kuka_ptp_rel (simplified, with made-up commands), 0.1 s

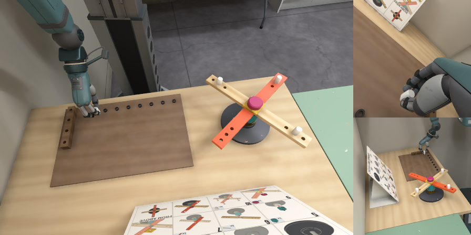R joints -6 60 132 -49 0, 448 57 80, 0 0 -100, 99 11 0, 10, tips 15 33 124, 24 58 126, 6 58 125. Torso joints 820. Base. Camera 774 392 605, -51 -9 -86, -9 99 -5

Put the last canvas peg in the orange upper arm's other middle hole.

PTP_REL {A1 -3.02, A2 -0.73, A3 -1.20, A4 1.92, A5 0.12}
GRIP(0.0)
